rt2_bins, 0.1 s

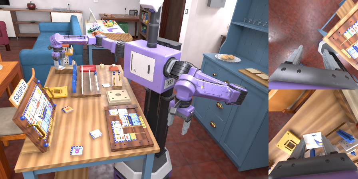R 363 -636 147, 1 -1 -100, -89 -45 0, 55. L 339 420 192, -1 0 -100, -4 -100 0, 67. Base. Camera 979 725 733, -65 -59 -48, -70 71 6

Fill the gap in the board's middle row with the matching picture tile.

0 129 150 130 128 128 132 133 128 128 128 128 128 128 73 128 128 128
